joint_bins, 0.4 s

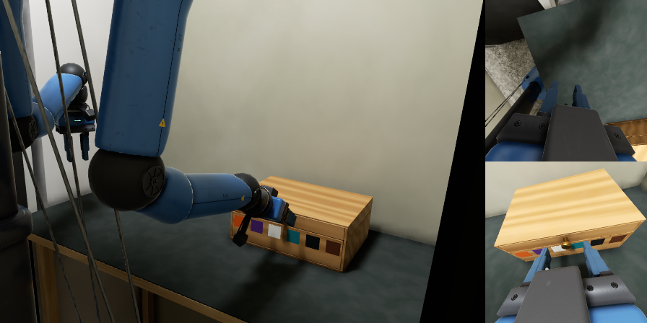R joints 1 -22 98 3 -19 -3, 468 -218 126, 84 1 -54, 0 -100 -1, 65. L joints 29 -5 117 0 -112 38, 354 366 203, 0 0 -100, 92 -39 0, 31. Torso joints 844. Base. Camera -393 -601 527, 84 48 -27, 50 -86 4

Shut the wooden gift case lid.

127 118 186 119 38 137 237 128 128 128 128 128 128 244 128 128 128 128
